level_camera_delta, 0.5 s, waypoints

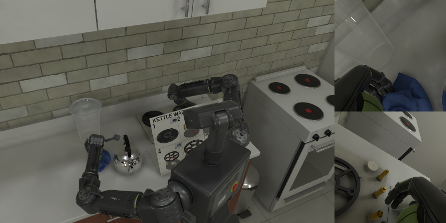R 178 1111 1317, 0 100 -1, 98 0 19, 29, tips 15 27 123, 23 71 124, 6 71 124, -10 40 65, -21 39 58. L -303 1172 1065, 1 100 0, 42 -1 -91, 37, tips 15 -21 124, 21 -73 126, 4 -73 125, -13 -74 122, -28 -75 109. Base. Camera 1206, 3 63 78, 100 -5 0

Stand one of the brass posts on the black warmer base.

R502501501500501499506t500495501i500501501m500501501r500500501l500500501 L493439482500500500506t500503500i500497500m500497500r500498500l500498500 B500500500
